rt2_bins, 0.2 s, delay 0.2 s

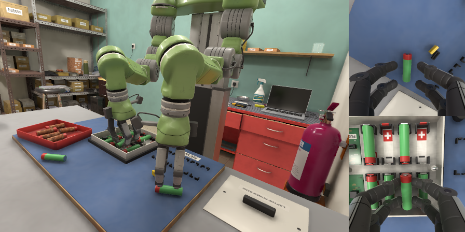R 519 45 50, -19 0 -98, 1 100 0, 13, tips 18 -15 146, 18 14 145, -18 14 146, -18 -14 146. L 587 285 65, 0 0 -100, -84 -54 0, 32, tips 19 24 146, 18 -24 147, -18 -24 146, -18 24 147. Base. Camera 878 488 314, -78 -55 -28, -59 80 9

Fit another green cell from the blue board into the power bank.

0 128 128 128 128 128 128 255 128 128 128 128 128 128 128 128 128 128 128 128 128 128 128 128 128 128 191 128 128 128 128 128 128 128 128 128 128 128 128 128 128 128
